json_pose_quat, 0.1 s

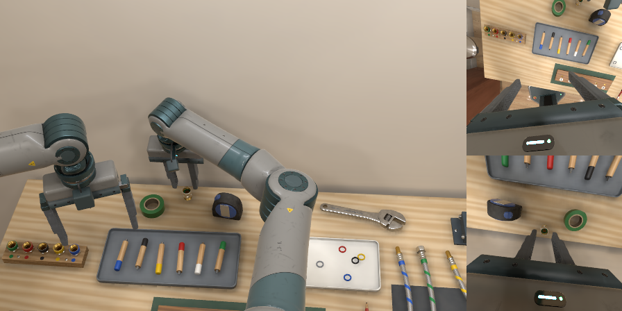R 772 -230 62, 10 -4 -99, 34 94 0, 41. L 522 -35 277, 0 0 -100, 0 -100 0, 128. Camera -281 -185 1310, 66 -11 -74, -24 -97 -7
{"right": {"position": [0.772, -0.230, 0.062], "rotation": [0.053, 0.174, 0.983, -0.009], "gripper": 0.041}, "left": {"position": [0.522, -0.035, 0.277], "rotation": [0.001, -1.000, -0.001, 0.001], "gripper": 0.128}}

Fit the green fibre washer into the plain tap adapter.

{"right": {"position": [0.769, -0.229, 0.110], "rotation": [0.052, 0.174, 0.983, -0.009], "gripper": 0.064}, "left": {"rotation": [0.000, -1.000, -0.001, 0.000]}}
